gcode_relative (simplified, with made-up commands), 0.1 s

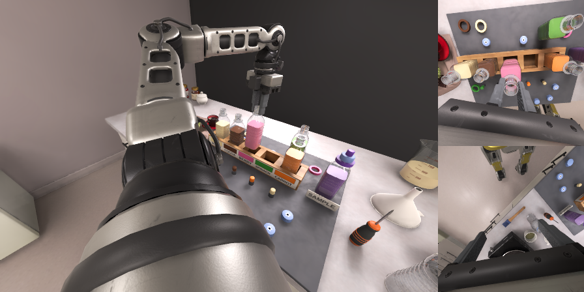R 341 -71 380, 0 0 -100, 0 100 0, 110. L 343 537 242, -1 -1 -100, 25 -97 0, 25. Base. Head 74 37. Camera 65 84 463, 22 77 -60, 96 -28 0

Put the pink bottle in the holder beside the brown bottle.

T2 G91 G1 X0.1 Y0.5 Z-0.7 A0.0 B0.0 C0.0 S0.4
